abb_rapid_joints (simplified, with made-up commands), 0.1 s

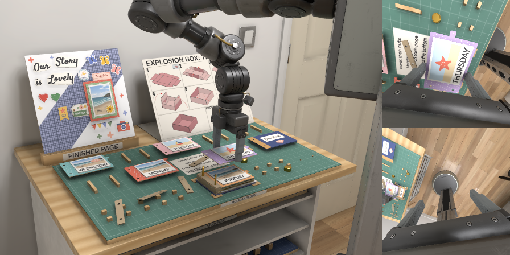R joints 158 7 -123 137 -27 33 -141, 304 -86 1318, 0 0 -100, 0 -100 0, 110. L joints 63 72 -106 128 -60 -31 -81, 271 411 938, 0 0 -100, -65 -76 0, 93. Torso joints 918. Base. Camera -842 189 1448, 89 27 -37, 30 -95 3
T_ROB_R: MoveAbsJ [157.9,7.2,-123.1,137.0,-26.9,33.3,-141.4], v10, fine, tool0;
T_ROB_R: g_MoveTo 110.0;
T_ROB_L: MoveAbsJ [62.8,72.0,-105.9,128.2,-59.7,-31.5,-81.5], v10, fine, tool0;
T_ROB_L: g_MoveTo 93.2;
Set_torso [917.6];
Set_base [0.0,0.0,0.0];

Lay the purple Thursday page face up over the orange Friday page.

T_ROB_R: MoveAbsJ [157.9,7.2,-123.2,136.9,-26.9,33.3,-141.5], v10, fine, tool0;
T_ROB_L: MoveAbsJ [58.9,74.0,-106.9,131.3,-56.5,-35.7,-82.7], v300, fine, tool0;
T_ROB_L: g_MoveTo 87.7;
Set_base [-0.2,0.0,0.0];
